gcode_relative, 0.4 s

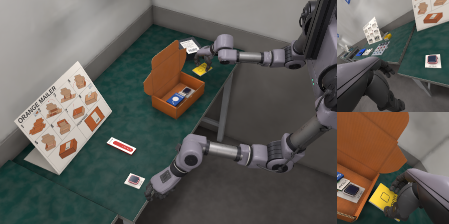R 447 -482 897, 3 -2 -100, 76 -65 4, 41, tips 15 17 124, 23 72 125, 5 74 125, -12 43 56, -28 40 52. L 569 283 900, 0 0 -100, -89 -45 0, 71, tips 15 -4 125, 24 -90 126, 5 -90 126, -11 -40 66, -27 -37 60. Base. Camera 461 1061 2112, 7 -70 -71, -99 -10 0

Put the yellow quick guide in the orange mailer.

T1 G91 G1 X34.9 Y59.3 Z1.5 A0.2 B-0.1 C3.1 S26.8
T2 G91 G1 X0.0 Y0.0 Z0.0 A0.0 B0.0 C0.0 S71.4
